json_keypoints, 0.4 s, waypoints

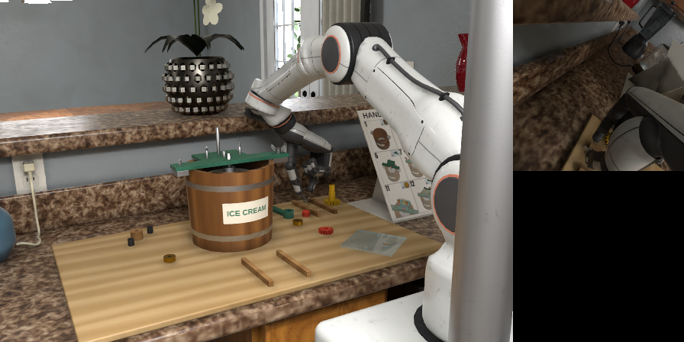R 803 -181 57, 0 0 -100, 8 -100 0, 6, tips 21 47 177, 22 86 178, 9 62 106, -14 57 94, -31 56 85. Base. Camera -346 516 430, 88 -42 -24, -44 -90 -3
{"arm": {"points": [802.3, -180.9, 176.9, 801.8, -168.2, 56.8, 803.9, -194.0, 56.9], "thumb": [21.1, 46.8, 176.7], "index": [22.0, 85.8, 178.0], "middle": [9.1, 62.2, 105.8], "ring": [-13.9, 57.1, 93.7], "little": [-30.5, 55.6, 84.8]}, "base": [0.0, 0.0, 0.000]}

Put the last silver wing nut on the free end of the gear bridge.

{"arm": {"points": [813.1, -180.6, 170.0, 812.6, -168.0, 50.0, 814.4, -193.8, 50.0], "thumb": [21.1, 46.9, 176.2], "index": [21.6, 86.6, 178.1], "middle": [9.0, 62.0, 105.7], "ring": [-14.0, 57.0, 93.5], "little": [-30.2, 55.6, 84.8]}, "base": [-0.1, 0.0, 0.000]}
